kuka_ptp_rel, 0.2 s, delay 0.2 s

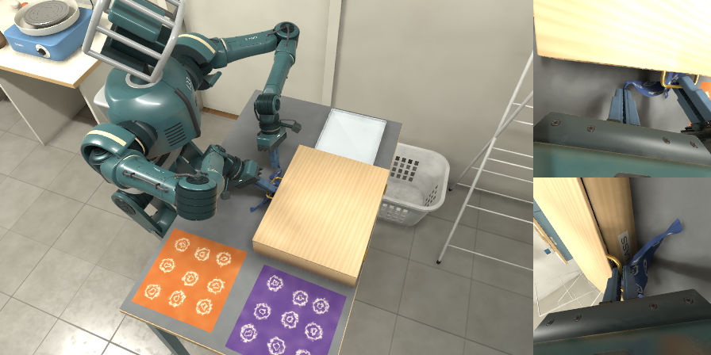R joints 105 15 -125 135 -150 77 43, 391 -16 76, 71 22 -67, -68 -1 -73, 6. L joints 86 49 -97 132 -110 65 -99, 366 92 63, 21 -30 -93, -12 -95 28, 2. Torso joints 352. Base. Camera 709 -680 1091, -27 55 -79, 92 38 -5

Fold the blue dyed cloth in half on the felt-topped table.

R: PTP_REL {A1 -0.34, A2 -0.09, A3 -0.23, A4 -0.19, A5 -0.39, A6 0.01, A7 0.10}
R: GRIP(7.0)
L: PTP_REL {A1 -0.01, A2 -0.01, A3 0.00, A4 -0.05, A5 0.03, A6 -0.02, A7 -0.04}
L: GRIP(1.6)
